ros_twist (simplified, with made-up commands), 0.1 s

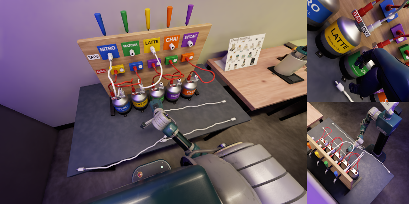R 464 -139 108, 34 -27 -90, 94 14 31, 46, tips 15 17 124, 23 77 125, 7 77 125, -10 40 66, -21 39 59. Base. Head -16 56. Camera 119 -23 721, 54 -15 -83, -28 -96 0

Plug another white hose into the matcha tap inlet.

twist: {linear: {x: 0.015, y: -0.063, z: -0.071}, angular: {x: 0.83, y: 0.52, z: -0.39}}
gripper: {position: 0.046}
thumb: {thumb_x: 0.000, thumb_y: 0.000, thumb_z: 0.000}
index: {index_x: 0.000, index_y: 0.000, index_z: 0.000}
middle: {middle_x: 0.000, middle_y: 0.000, middle_z: 0.000}
ring: {ring_x: 0.000, ring_y: 0.000, ring_z: 0.000}
little: {little_x: 0.000, little_y: 0.000, little_z: 0.000}
cmd_vel: {linear: {x: 0.000, y: 0.000}, angular: {z: 0.00}}
head: {pan: 0.00, tilt: 0.00}
